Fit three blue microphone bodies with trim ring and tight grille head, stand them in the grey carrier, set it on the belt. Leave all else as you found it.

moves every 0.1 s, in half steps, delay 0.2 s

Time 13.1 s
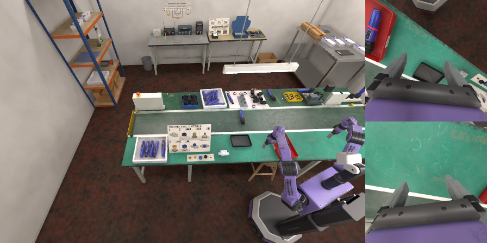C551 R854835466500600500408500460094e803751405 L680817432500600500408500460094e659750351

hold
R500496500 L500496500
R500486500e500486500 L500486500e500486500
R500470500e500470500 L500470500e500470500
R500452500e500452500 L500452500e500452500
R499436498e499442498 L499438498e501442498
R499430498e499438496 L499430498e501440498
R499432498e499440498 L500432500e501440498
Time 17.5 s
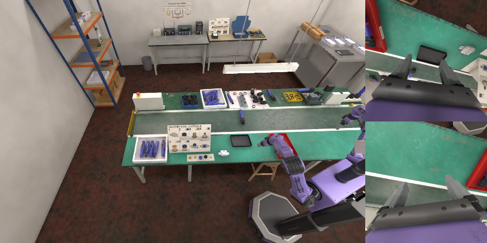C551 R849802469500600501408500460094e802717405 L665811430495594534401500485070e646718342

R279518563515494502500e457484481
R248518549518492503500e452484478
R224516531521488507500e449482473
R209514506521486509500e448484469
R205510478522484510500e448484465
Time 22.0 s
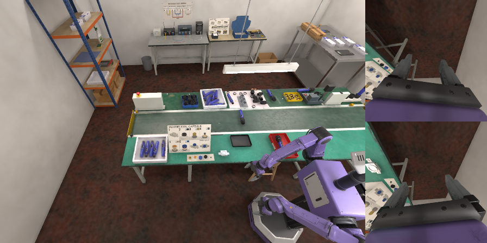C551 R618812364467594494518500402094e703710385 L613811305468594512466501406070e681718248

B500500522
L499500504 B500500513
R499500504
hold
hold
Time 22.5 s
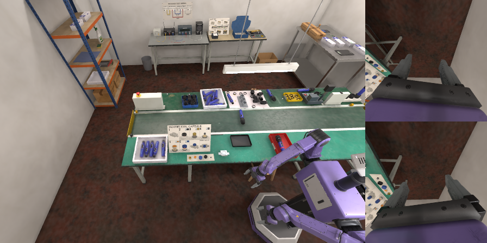C551 R615812353467594491526500403094e697710381 L615811294467594509475500403070e689718243

hold
hold
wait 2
B503500500
B506500500
B510500500
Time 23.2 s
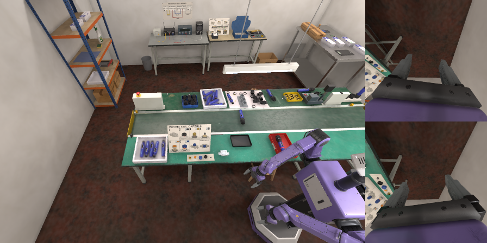C551 R615812354467594491526500403094e697710381 L615811295467594509474500403070e689718243

B514500500
B518500500
B522500500
B525500500
B529500500
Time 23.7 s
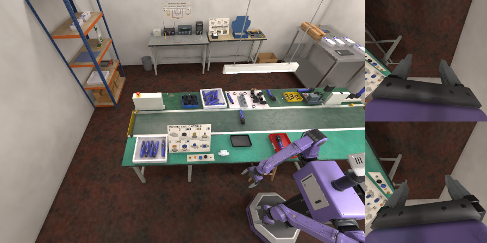C551 R611812354467594491526500403094e691710381 L611811295467594509474500403070e683718243

B532500500
B536500500
B539500500
B543500500
B546500500
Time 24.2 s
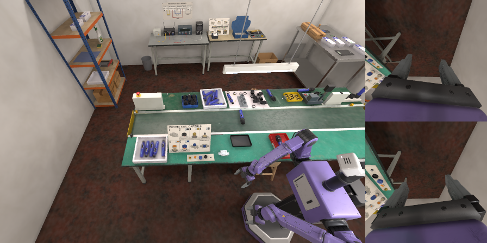C551 R595812353467594491526500403094e677710381 L595811295467594509474500403070e669718243

B549500500
B552500500
B555500500
B558500500
B560500500
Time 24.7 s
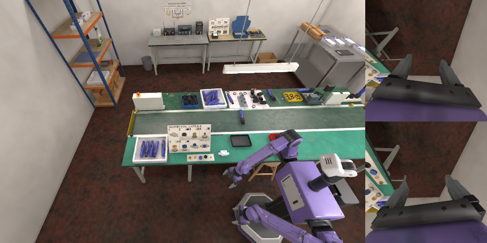C551 R572812353467594491526500403094e654710381 L572811295467594509474500403070e646718243

B563500500
B565500500
B568500500
B570500500
B572500500
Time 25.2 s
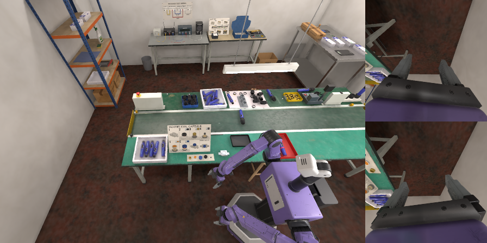C551 R542812353467594491526500403094e624710381 L542811294467594509474500403070e616718242

B574500500
B576500500
B578500500
B579500500
B580500500
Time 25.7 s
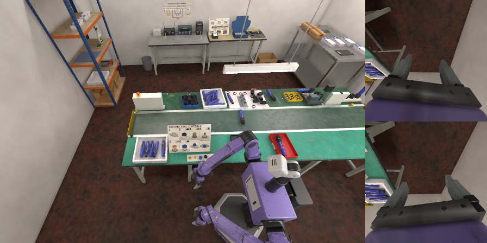C551 R506812353467594491526500403094e588710381 L506811294467594509474500403070e580718242

B581500500
B582500500
B583500500
B584500500
B584500500
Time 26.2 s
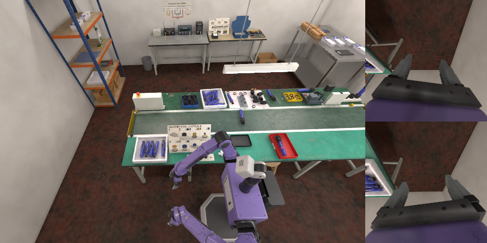C551 R466812353467594491526500403094e548710381 L466811294467594509474500403070e540718242

B584500500
B584500500
B585500500
B584500500
B584500500
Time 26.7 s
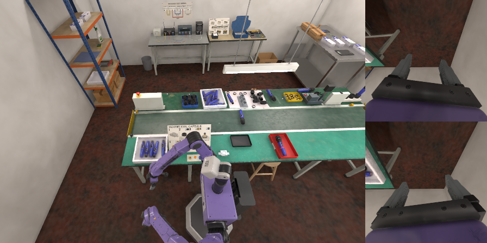C551 R424812353467594491526500403094e506710380 L425811294467594509474500403070e498718242

B583500500
B583500500
B581500500
B580500500
B579500500
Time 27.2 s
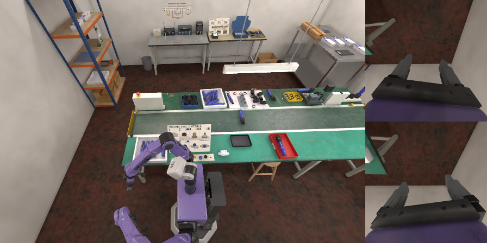C551 R383812353467594491526500403094e465710380 L383811294467594509474500403070e457718242

B578500500
B576500500
B575500500
B573500500
B571500500
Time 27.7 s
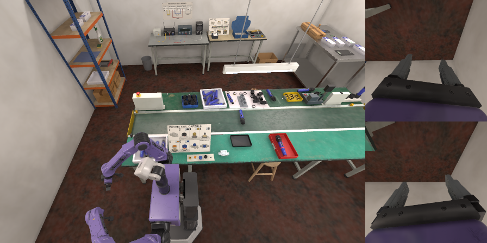C551 R344812352467594491526500403094e426710380 L344811294467594509474500403070e418718242

B568500500
B566500500
B563500500
B561500500
B558500500
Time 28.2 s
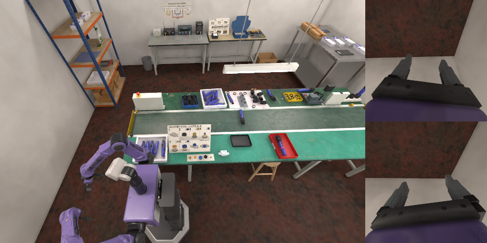C551 R309812352467594491526500403094e391710380 L309811294467594509474500403070e383718241

B556500500
B553500500
B550500500
B546500500
B543500500
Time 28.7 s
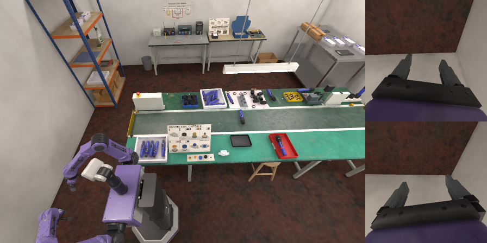C551 R280812352467594491526500403094e362710380 L281811293467594509474500403070e354718241

B540500500
B537500499
B533500499
B529500500
B526500500
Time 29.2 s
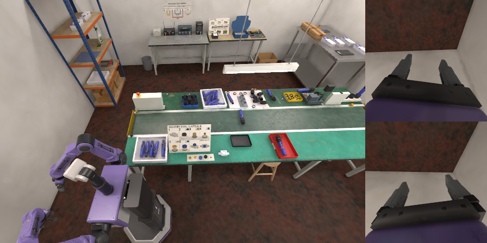C551 R259812352467594491526500403094e341710380 L259811293467594509474500403070e333718241

B522500500
B519500500
B515500500
B511500500
B507500500
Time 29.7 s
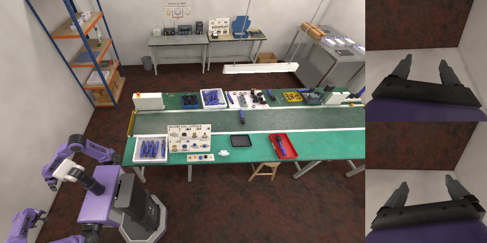C551 R247812352467594491526500403094e329710380 L247811293467594509474500403070e321718241

hold
B503500498
B506500493
B513500487
B519500480
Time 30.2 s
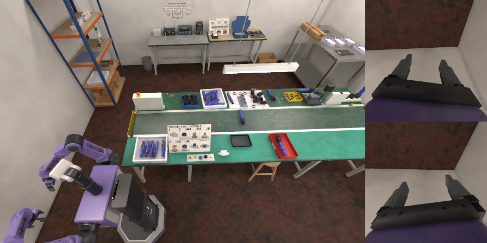C551 R244812352467594491526500403094e325710380 L244811293467594509474500403070e317718241

B526499473
R497502503 L495502504 B531499466
B537499461
B542498457
B548498450
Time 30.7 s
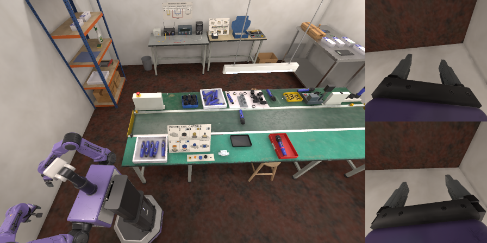C551 R236812362467594494519500402094e320710383 L232811303468594512467500406070e301718246

B552497445
R497502503 B557497441
B561496435
B565496433
B569495428
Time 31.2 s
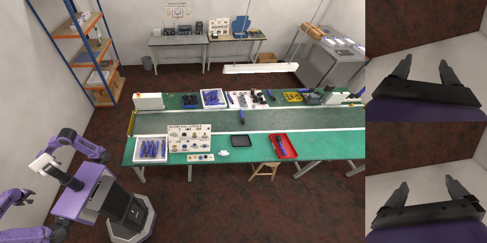C551 R221812387466594500501500400094e307710394 L207811330470594517451500413070e265718262

L501500504 B572495426
B575494422
R501502504 B577494421
B579494418
B580494418
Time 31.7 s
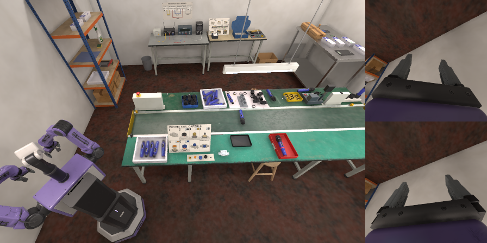C551 R208812427467594508476500403094e293710411 L179811375476594524431501428070e219718294

B581493416
B581493415
B581493416
B580493418
B580493418
